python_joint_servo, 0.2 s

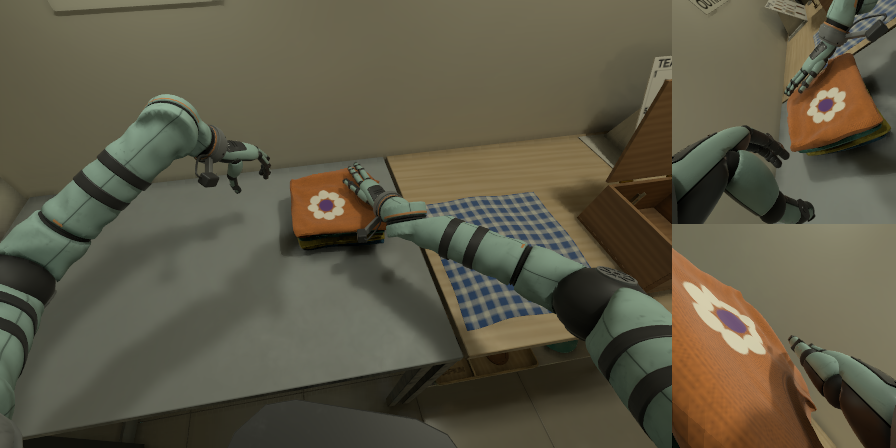R joints 61 23 -69 71 11 -37 80, 626 24 56, 41 21 -89, 79 41 46, 25, tips 47 87 62, 22 121 81, 3 129 86. L joints 42 52 -22 100 85 -86 20, 549 256 168, 7 9 -99, -79 62 0, 52, tips 12 -7 105, 18 -72 105, 3 -72 105. Torso joints 274. Base. Head 8 46. Camera 121 12 596, 62 10 -78, 14 -99 -1
right.servo_j([1.059, 0.409, -1.196, 1.235, 0.186, -0.651, 1.395])
right.gripper.move(0.025)
right.move_thumb(0.047, 0.087, 0.062)
right.move_index(0.022, 0.121, 0.081)
right.move_middle(0.003, 0.129, 0.086)
left.servo_j([0.726, 0.915, -0.389, 1.740, 1.490, -1.496, 0.350])
left.gripper.move(0.052)
left.move_thumb(0.012, -0.007, 0.105)
left.move_index(0.018, -0.072, 0.105)
left.move_middle(0.003, -0.072, 0.105)
torso.move(0.274)
base.move(0.000, 0.000, 0.000)
head.move(0.139, 0.803)

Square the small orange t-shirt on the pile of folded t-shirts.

right.servo_j([1.079, 0.398, -1.194, 1.270, 0.230, -0.705, 1.387])
right.move_thumb(0.046, 0.087, 0.062)
left.servo_j([0.726, 0.915, -0.389, 1.739, 1.491, -1.496, 0.349])
left.move_thumb(0.012, -0.008, 0.105)
left.move_index(0.018, -0.071, 0.105)
head.move(0.138, 0.803)
